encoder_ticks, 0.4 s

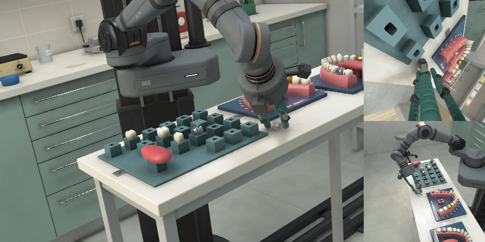R joints 25 -57 55 79 11 86 47, 415 264 -7, -56 31 -77, -76 -56 33, 34. Torso joints 753. Base. Camera 1458 -62 390, -94 9 -32, 14 98 -14
2333,1397,2670,2949,2177,3022,2588,34,753,0,0,2048

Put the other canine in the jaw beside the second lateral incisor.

2334,1395,2674,2951,2184,3018,2586,21,753,0,0,2048
